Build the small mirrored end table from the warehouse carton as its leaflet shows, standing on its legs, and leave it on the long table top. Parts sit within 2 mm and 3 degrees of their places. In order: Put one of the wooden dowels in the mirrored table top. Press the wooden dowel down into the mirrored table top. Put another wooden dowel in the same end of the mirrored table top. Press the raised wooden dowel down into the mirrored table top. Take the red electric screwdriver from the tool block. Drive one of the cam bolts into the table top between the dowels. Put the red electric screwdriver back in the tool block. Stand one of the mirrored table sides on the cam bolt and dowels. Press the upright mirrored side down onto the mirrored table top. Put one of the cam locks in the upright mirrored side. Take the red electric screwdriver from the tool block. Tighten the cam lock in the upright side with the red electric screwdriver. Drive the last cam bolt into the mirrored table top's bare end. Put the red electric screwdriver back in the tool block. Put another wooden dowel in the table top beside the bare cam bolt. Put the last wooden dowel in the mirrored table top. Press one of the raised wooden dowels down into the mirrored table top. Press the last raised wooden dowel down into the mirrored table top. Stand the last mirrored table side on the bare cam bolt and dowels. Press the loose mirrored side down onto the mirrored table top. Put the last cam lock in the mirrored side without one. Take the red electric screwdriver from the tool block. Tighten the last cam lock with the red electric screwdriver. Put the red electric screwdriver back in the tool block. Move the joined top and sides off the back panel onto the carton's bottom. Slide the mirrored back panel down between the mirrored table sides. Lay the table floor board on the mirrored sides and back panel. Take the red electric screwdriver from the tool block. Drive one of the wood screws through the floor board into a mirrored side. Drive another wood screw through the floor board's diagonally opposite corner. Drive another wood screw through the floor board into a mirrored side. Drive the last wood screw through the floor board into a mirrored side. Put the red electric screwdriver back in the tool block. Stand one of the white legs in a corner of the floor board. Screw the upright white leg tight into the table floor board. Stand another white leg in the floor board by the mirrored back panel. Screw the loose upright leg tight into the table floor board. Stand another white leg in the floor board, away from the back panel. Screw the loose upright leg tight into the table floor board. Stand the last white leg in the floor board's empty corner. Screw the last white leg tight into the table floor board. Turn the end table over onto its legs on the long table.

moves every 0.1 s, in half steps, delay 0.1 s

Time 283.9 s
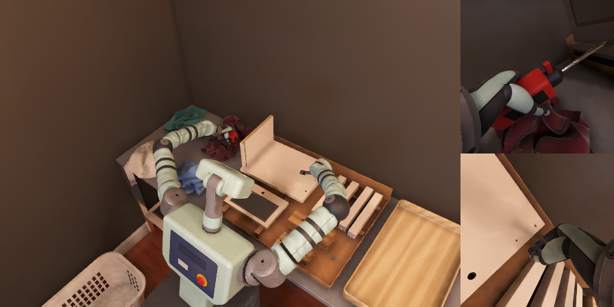C543 R575819532501600499548500588000t512535604i519542605m504541605e564750440 L470823618530595497438518424017t510483607i518449600m504459598e395767547

R496518498e496512513 L508496488
R496524500 L510496485498502499500
R493520501 L510496485
R494510499 L508498488
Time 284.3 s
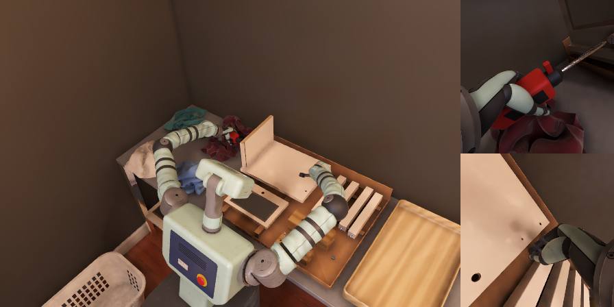C543 R574824532501600500548500588000t512535604i519542605m504541605e564752441 L472824616531595496438518424017t510483607i518449600m504459598e395767547

R496502498 L504496491
R496498498
hold
hold
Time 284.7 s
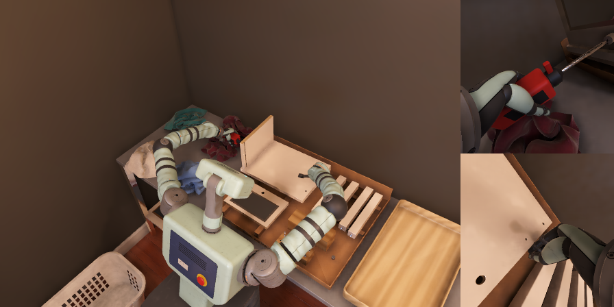C543 R573825533501600500548500588000t512535604i519542605m504541605e563753442 L473824615531595496437518424017t510483607i518449600m504459598e395767547

hold
L502494496
L503494495
L504494493
L504492493
L505492494
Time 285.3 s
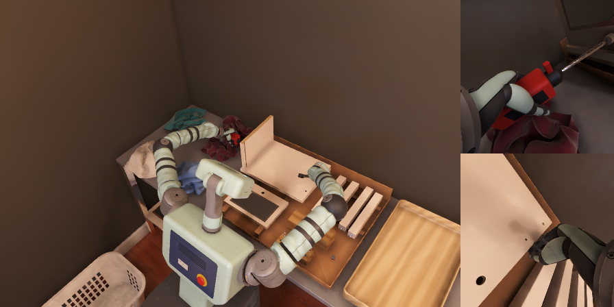C543 R573825533501600500548500588000t512535604i519542605m504541605e563753442 L473824615531595496438518424017t510483607i518449600m504459598e396767547

L506492492
L507494490
L508494488
Rt500503499 L508492488
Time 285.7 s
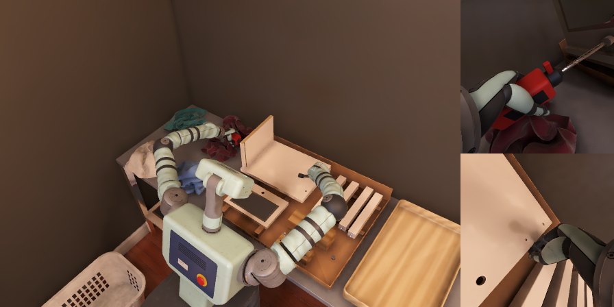C543 R573825533501600500548500588000t512535604i519542605m504541605e563753442 L474824614531595496438518424017t510483607i518449600m504459598e396766547

L508492488
L507492490
L507492490
hold
